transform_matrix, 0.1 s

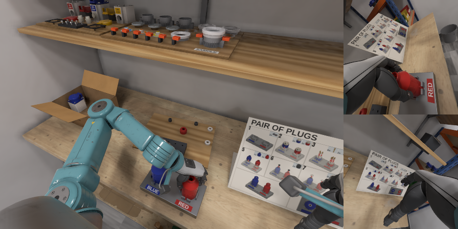R 491 -75 342, 9 11 -99, 99 6 10, 96, tips 15 -12 123, 21 106 124, 4 106 125. L 417 174 103, 0 1 -100, -94 35 1, 54, tips 16 -10 125, 21 -79 126, 3 -79 126. Base. Camera 202 -31 668, 42 64 -65, 84 -55 0
right matrix: -0.072 0.993 0.089 0.491 0.991 0.062 0.115 -0.075 0.109 0.096 -0.989 0.342; gripper: 0.096; thumb: 0.015 -0.012 0.123; index: 0.021 0.106 0.124; middle: 0.004 0.106 0.125
left matrix: -0.353 -0.936 -0.004 0.417 -0.936 0.353 0.007 0.174 -0.005 0.006 -1.000 0.103; gripper: 0.054; thumb: 0.016 -0.010 0.125; index: 0.021 -0.079 0.126; middle: 0.003 -0.079 0.126
base: 0.000 0.000 0.000

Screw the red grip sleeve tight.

right matrix: -0.072 0.993 0.089 0.491 0.991 0.062 0.115 -0.075 0.108 0.096 -0.989 0.342
left matrix: -0.721 -0.693 -0.003 0.416 -0.693 0.721 0.002 0.174 0.001 0.004 -1.000 0.103; gripper: 0.037; thumb: 0.015 -0.022 0.123; index: 0.021 -0.075 0.125; middle: 0.005 -0.076 0.125
